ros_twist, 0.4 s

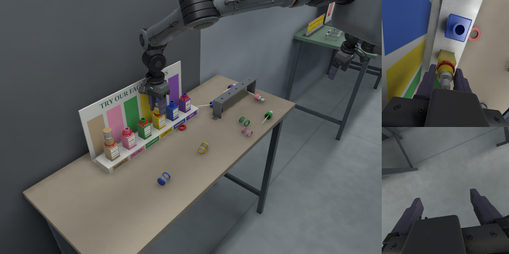R 299 -238 933, 19 -6 -98, 25 -96 11, 94. L 337 648 934, 0 0 -100, -86 -52 0, 37. Base. Camera -647 919 1611, 73 -31 -60, -39 -92 0

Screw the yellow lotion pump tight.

right_twist: {linear: {x: 0.000, y: 0.000, z: 0.000}, angular: {x: 0.00, y: 0.00, z: 0.00}}
right_gripper: {position: 0.094}
left_twist: {linear: {x: -0.001, y: -0.001, z: 0.000}, angular: {x: 0.00, y: 0.00, z: 1.90}}
left_gripper: {position: 0.037}
cmd_vel: {linear: {x: 0.000, y: 0.000}, angular: {z: 0.000}}
